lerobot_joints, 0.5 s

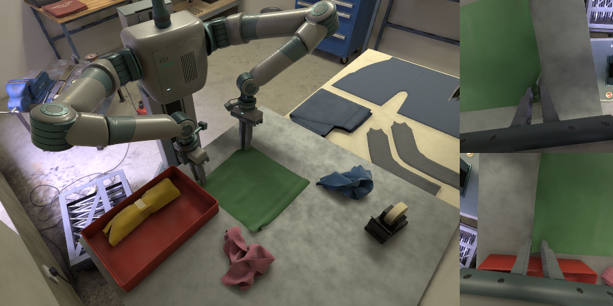R joints 109 36 -120 129 -97 62 -9, 488 -144 28, 11 7 -99, 97 19 12, 23. L joints 110 31 -123 138 -108 55 30, 443 93 27, 15 -17 -97, -98 -18 -12, 17. Torso joints 657. Base. Camera 1130 -391 887, -58 35 -73, 56 83 -5
{"right_j1.pos": 108.7, "right_j2.pos": 36.0, "right_j3.pos": -120.0, "right_j4.pos": 129.3, "right_j5.pos": -97.0, "right_j6.pos": 62.4, "right_j7.pos": -8.8, "right_grip.pos": 18, "left_j1.pos": 110.3, "left_j2.pos": 30.9, "left_j3.pos": -122.7, "left_j4.pos": 137.9, "left_j5.pos": -107.7, "left_j6.pos": 55.5, "left_j7.pos": 30.0, "left_grip.pos": 14, "t1.pos": 656.7, "forward.pos": 0.0, "left.pos": 0.0, "turn_left.pos": 0.0}

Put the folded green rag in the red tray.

{"right_j1.pos": 112.1, "right_j2.pos": 33.0, "right_j3.pos": -118.6, "right_j4.pos": 124.9, "right_j5.pos": -84.1, "right_j6.pos": 66.4, "right_j7.pos": -14.7, "right_grip.pos": 27, "left_j1.pos": 115.0, "left_j2.pos": 27.7, "left_j3.pos": -120.9, "left_j4.pos": 132.2, "left_j5.pos": -87.7, "left_j6.pos": 57.6, "left_j7.pos": 19.3, "left_grip.pos": 27, "t1.pos": 657.2, "forward.pos": -0.1, "left.pos": -0.1, "turn_left.pos": 0.0}
